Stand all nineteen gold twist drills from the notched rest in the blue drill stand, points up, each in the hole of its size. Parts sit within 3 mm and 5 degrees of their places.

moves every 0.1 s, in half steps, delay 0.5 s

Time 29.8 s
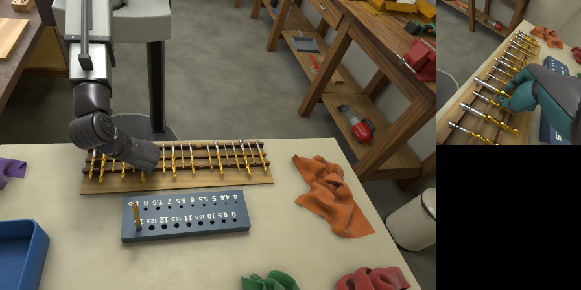C549 R468663361486596522598511515000t521534623i521559622m506529574r491526581l483528571e443605365

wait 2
R500500500
hold
R500496500
R499492497
R499484497
R498478499
R500474500
R501474498
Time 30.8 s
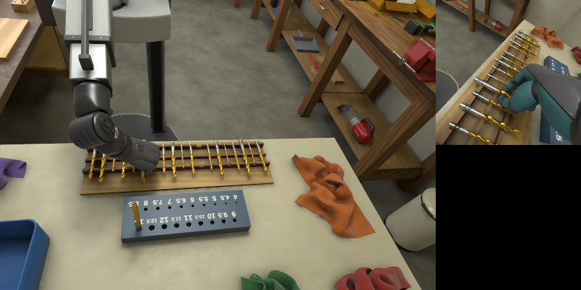C549 R468663362486596522598511515000t521536622i521558622m506529574r491526581l483528571e443605365

R499482497
hold
hold
hold
R500494496491504501500
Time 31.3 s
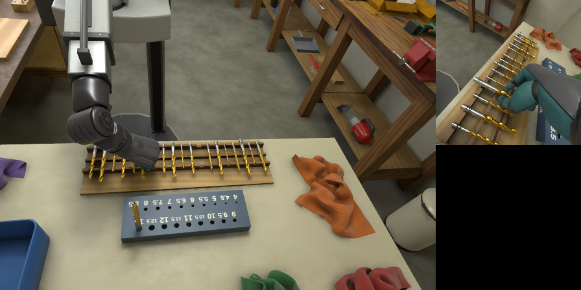C549 R468659362486596522598511515000t521536622i521558622m506529574r491526581l483528571e443601366

R502488490480508503500
R504480478470510506500
R507478466465512508500
R510478457463514507500
R514480452461514506500
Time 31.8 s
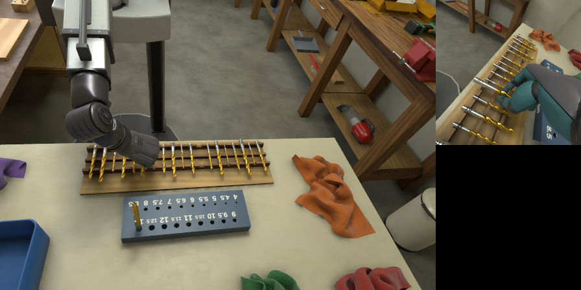C549 R468657361486597522598511515000t521536622i521558622m506529574r491526581l483528571e443599366

R516480448461514506500
R516482448460514508500
R518482449460512508500
R520482448461512506500
R520482448461514506500
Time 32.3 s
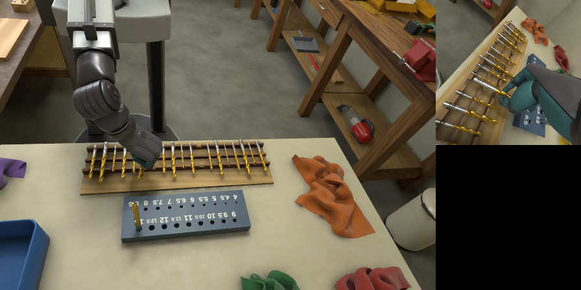C549 R470652353482598496598518500000t521536622i521558622m506529574r491526581l483528571e445592374

R519484450459514506500
R519484451458514508500
R521484452460514508500
R520484454460514508500
R518486458461512506500
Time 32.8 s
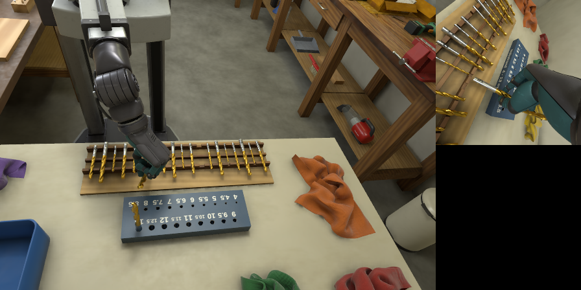C549 R474647338473590466596522482000t521536622i521558622m506529574r491526581l483528571e452589380

R517486462461512506500
R516486463460514508500
R516488465460514508500
R515490467461512506500
R510496474461512506500
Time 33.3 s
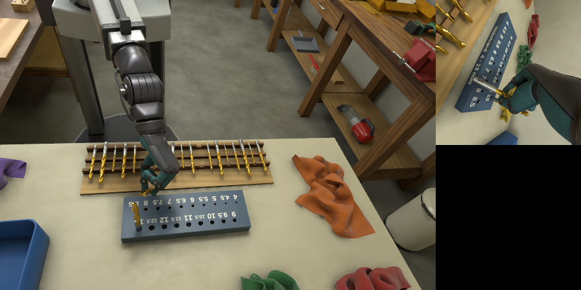C549 R479643326461571442591519462000t521536622i521558622m506529574r491526581l483528571e461592384

R505500481461512506500
R502504490466510506500
R498506495474508505500
R497504497486504503500
hold
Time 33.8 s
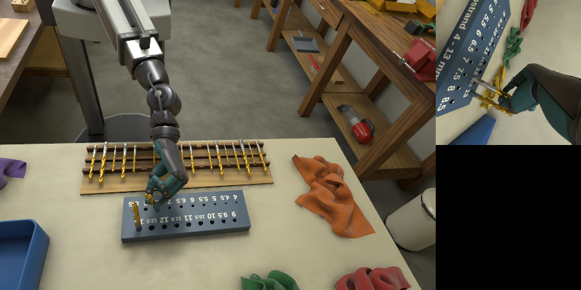C549 R482639317451549428585510449000t521536622i521558622m506529574r491526581l483528571e471600386

hold
hold
R497502497
R494506493499500502500
R493510491499500504500
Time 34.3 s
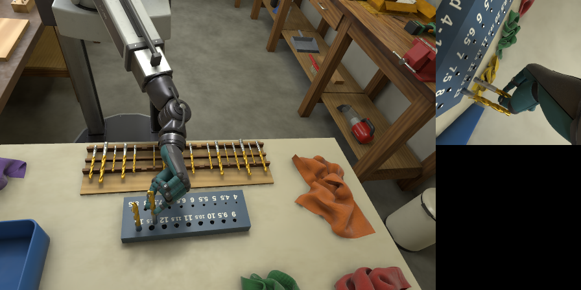C549 R483639314443526422581499441000t521536622i521558622m506529574r491526581l483528571e476612388

R493514491499500504500
R494516493
R497514497
R498510499
R498506499
R498504499
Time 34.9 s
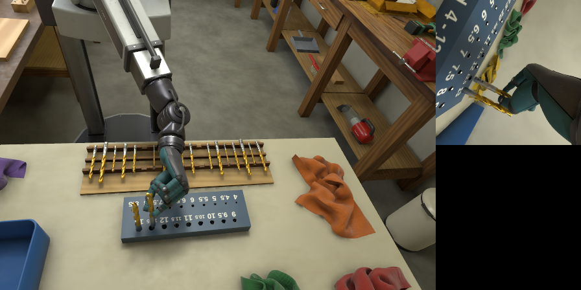C549 R482640313443525422581500441000t521536622i521558622m506529574r491526581l483528571e475613387

hold
hold
hold
R499506497
R499514497
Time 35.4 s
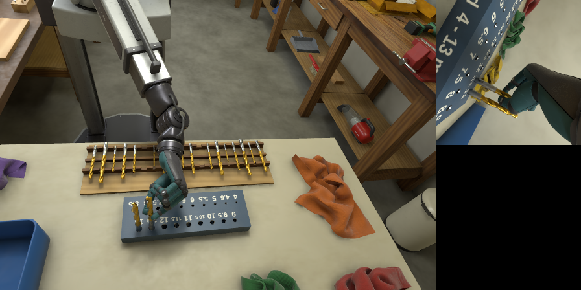C549 R482643313443524422581501441000t521536622i521558622m506529574r491526581l483528571e475616386

R498518499
R498520499503500499500
R499516497
R497510497
R498504499500500500500
R498502499
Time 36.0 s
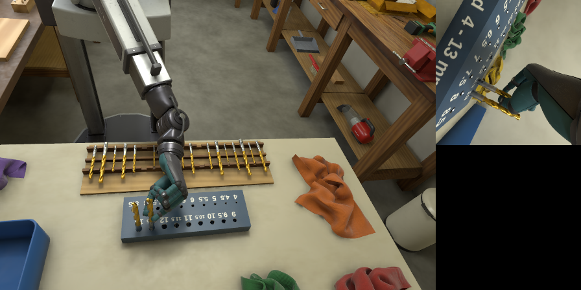C549 R482645313443524422581501441000t521536622i521558622m506529574r491526581l483528571e475617386

hold
hold
Rt500498500i500505501
Rt500497500i500507502
Rt500496500
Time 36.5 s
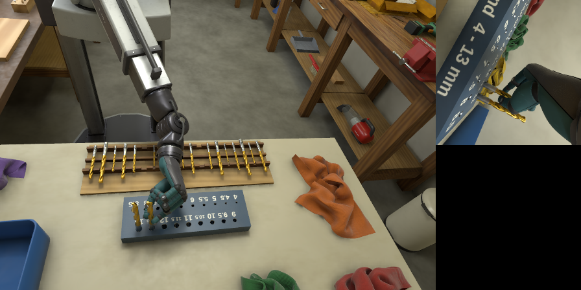C549 R482648313443525422581501441000t521536622i521558622m506529574r491526581l483528571e475620386

Rt500498500
Rt500501500i500499500
hold
Ri500498500
hold
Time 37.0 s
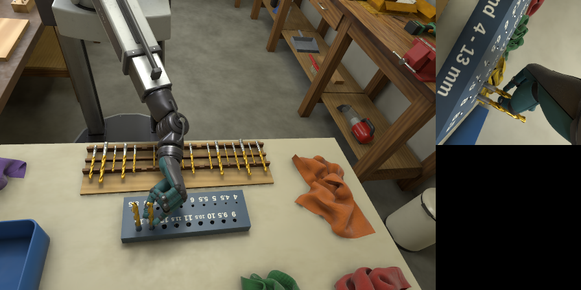C549 R482648313443525422581501441000t521534622i521563623m506529574r491526581l483528571e475620386

hold
hold
R503496508
R511492517502500501500
R523486528510498497500
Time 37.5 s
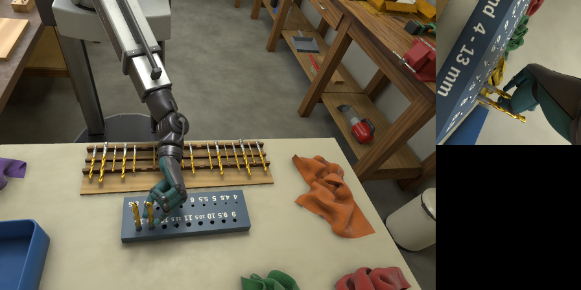C549 R482648313443525422581501441000t521534622i521563623m506529574r491526581l483528571e475620386

R536482535519494496500
R546484541528492494500
R553490542534488494500
R553494540537488493500
R556494539538488491500
R557496541538488491500
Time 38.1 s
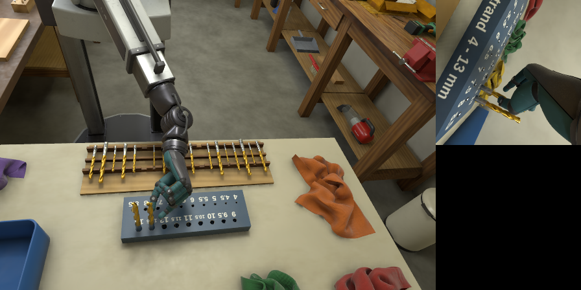C549 R485646318444529423581503442000t521534623i521563623m506529574r491526581l483528571e477617389

R555498541537488493500
R553500540537488493500
R553502540538488491500
R553502540538488491500
R553504542538488491500
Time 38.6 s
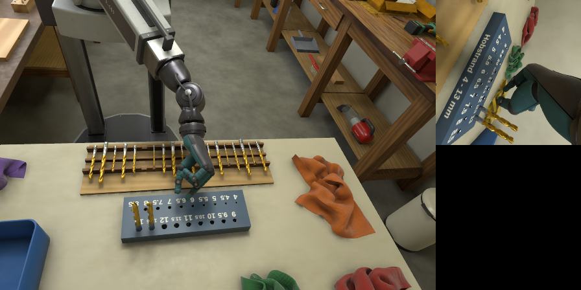C549 R500645329453555430587514453000t521534623i521563623m506529574r491526581l483528571e483603393

R553504542540488492500
R551506541539490494500
R551506541537490493500
R550508543537488493500
R547508544538488491500
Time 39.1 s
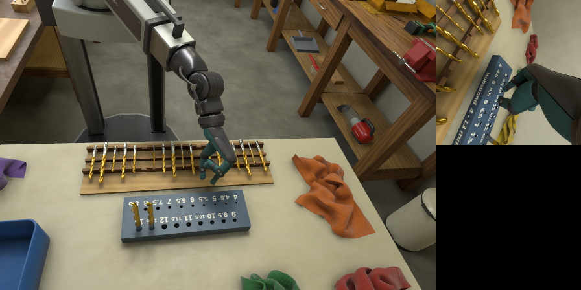C549 R515646341464577447592521468000t521534623i521563623m506529574r491526581l483528571e490594391

R547510544540490492500
R545514545539490494500
R542518546539488494500
R538522547539488494500
R534526545539490494500
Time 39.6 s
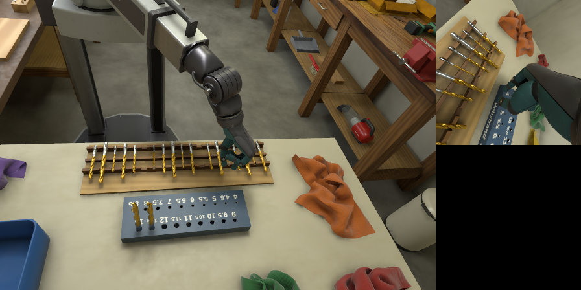C549 R529648353474592472596523486000t521534623i521563623m506529574r491526581l483528571e498589387

R523530535539490494500
R512532524537490493500
R502528511533492493500
R499522502525494497500
R497512497513496499500
